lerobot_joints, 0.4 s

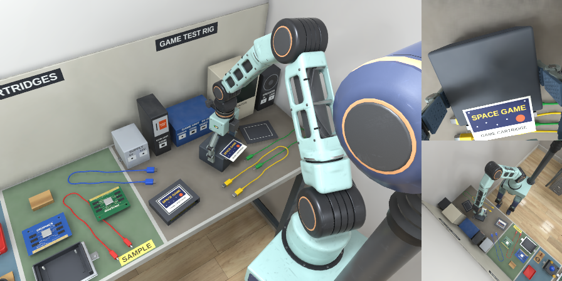R joints 31 43 14 106 -17 33 -15, 484 -171 49, 0 0 -100, 15 -99 0, 119. Torso joints 437. Base. Camera -37 451 965, 46 -50 -73, -71 -70 3
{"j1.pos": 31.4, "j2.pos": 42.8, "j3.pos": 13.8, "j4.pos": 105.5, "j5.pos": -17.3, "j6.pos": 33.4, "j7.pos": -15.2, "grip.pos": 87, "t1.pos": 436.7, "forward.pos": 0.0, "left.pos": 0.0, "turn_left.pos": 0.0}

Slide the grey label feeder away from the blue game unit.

{"j1.pos": 32.7, "j2.pos": 42.1, "j3.pos": 14.4, "j4.pos": 106.6, "j5.pos": -17.4, "j6.pos": 33.7, "j7.pos": -17.1, "grip.pos": 79, "t1.pos": 436.9, "forward.pos": 0.0, "left.pos": -0.2, "turn_left.pos": 0.0}
